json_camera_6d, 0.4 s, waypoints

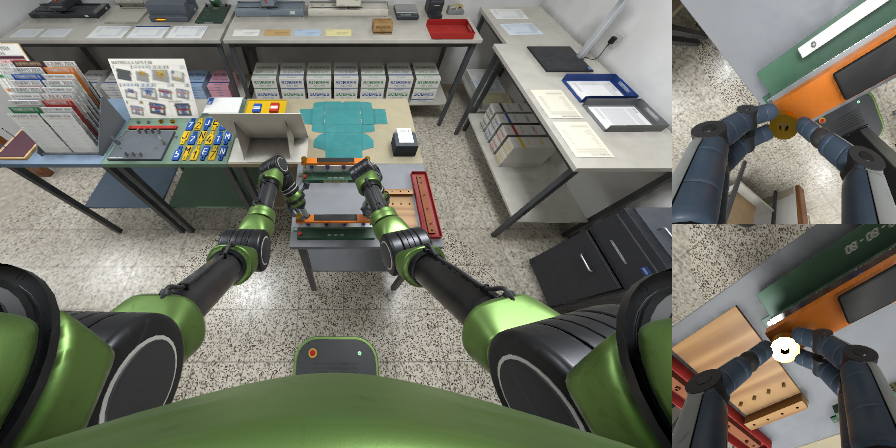R 152 -36 987, -1 49 87, -90 -38 20, 16, tips 0 -18 145, 12 16 147, -12 15 146. L -152 -38 986, 0 49 87, 79 54 -30, 18, tips 0 20 145, 12 -14 146, -12 -16 146. Base. Camera 962, 0 -50 -87
{"right": {"position": [0.152, -0.036, 0.987], "rotation": [-0.428, 0.784, -0.450, -0.904, -0.376, 0.205], "gripper": 0.016, "thumb": [0.000, -0.018, 0.145], "index": [0.012, 0.016, 0.147], "middle": [-0.012, 0.015, 0.146]}, "left": {"position": [-0.152, -0.038, 0.986], "rotation": [0.618, -0.684, 0.387, 0.786, 0.538, -0.304], "gripper": 0.018, "thumb": [0.000, 0.020, 0.145], "index": [0.012, -0.014, 0.146], "middle": [-0.012, -0.016, 0.146]}, "base": [0.000, 0.000, 0.000]}

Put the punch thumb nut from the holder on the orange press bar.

{"right": {"position": [0.153, -0.036, 0.987], "rotation": [-0.996, 0.073, -0.045, -0.085, -0.866, 0.492], "gripper": 0.003, "thumb": [0.000, -0.002, 0.139], "index": [0.012, 0.004, 0.142], "middle": [-0.012, 0.004, 0.142]}, "left": {"position": [-0.152, -0.037, 0.987], "rotation": [0.993, 0.103, -0.059, -0.119, 0.858, -0.500], "gripper": 0.003, "thumb": [0.000, 0.005, 0.140], "index": [0.012, -0.003, 0.142], "middle": [-0.012, -0.004, 0.142]}, "base": [0.000, 0.000, 0.000]}
